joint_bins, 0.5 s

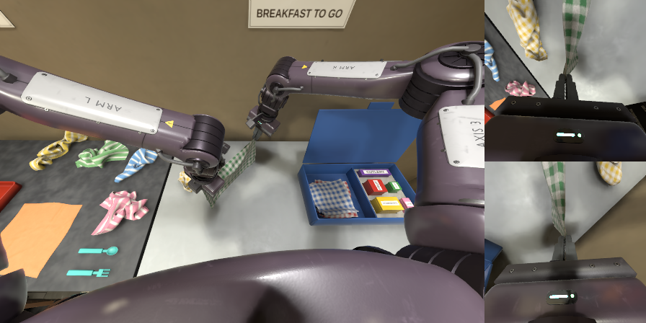R joints 106 32 -116 85 -59 12 13, 593 -134 184, 18 17 -97, 70 67 25, 2. L joints 117 14 -117 122 -72 5 147, 388 79 183, 18 17 -97, -69 -68 -25, 2. Torso joints 767. Base. Head -8 54. Camera 129 -10 668, 58 -8 -81, -14 -99 0

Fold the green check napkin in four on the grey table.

119 140 125 139 139 116 125 11 113 113 124 125 130 113 141 0 128 128 128 128 128 128
